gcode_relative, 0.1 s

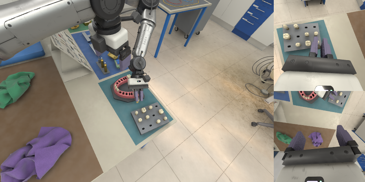R 519 39 400, 2 11 -99, 100 8 3, 94. L 607 127 143, 63 -51 -59, -63 -78 0, 12. Base. Camera 761 -172 676, -29 50 -82, 75 65 13

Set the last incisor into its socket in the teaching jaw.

T2 G91 G1 X-28.9 Y3.6 Z0.3 A-0.1 B0.1 C-3.5 S0.0
